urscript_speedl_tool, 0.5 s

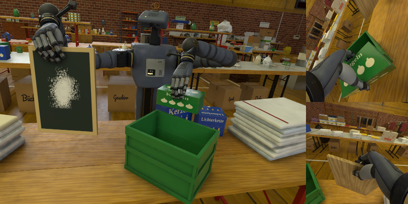R -290 122 654, 50 82 -28, -12 -25 -96, 6, tips 15 38 125, 24 60 125, 3 59 129, -13 60 122, -28 61 109. L 139 277 817, 16 98 -8, 51 -1 86, 93, tips 22 15 122, 21 -94 125, 3 -93 125, -13 -91 122, -28 -104 102. Camera 571, 3 37 93, 100 -7 0

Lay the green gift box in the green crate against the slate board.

speedl(in_tool([0.185, 0.012, -0.011, -0.16, -0.02, 0.32]), a=5) # right
rq_move(255) # right
set_thumb([0.000, 0.000, 0.000]) # right
set_index([0.000, 0.000, 0.000]) # right
set_middle([0.000, 0.000, 0.000]) # right
set_ring([0.000, 0.000, 0.000]) # right
set_little([0.000, 0.000, 0.000]) # right
speedl(in_tool([-0.154, 0.021, 0.034, 0.02, 0.01, 0.11]), a=5) # left
rq_move(46) # left
set_thumb([0.000, 0.000, 0.000]) # left
set_index([0.000, 0.000, 0.000]) # left
set_middle([0.000, 0.000, 0.000]) # left
set_ring([0.000, 0.000, 0.000]) # left
set_little([0.000, 0.000, 0.000]) # left
